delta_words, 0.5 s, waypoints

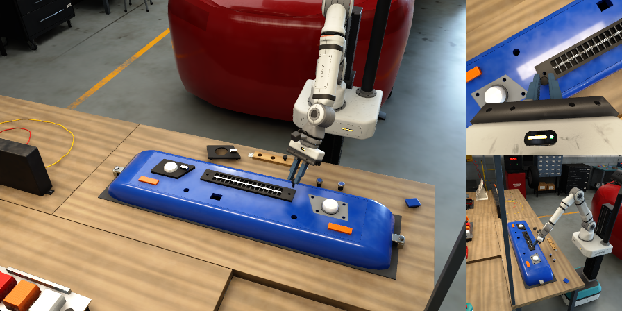R 179 920 1039, -36 86 -36, -70 0 71, 15. Base. Camera 1060, -1 62 79, 100 2 0

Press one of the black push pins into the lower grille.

R left 14 down 12 near 13 tipaway 0 close 8 B500500500
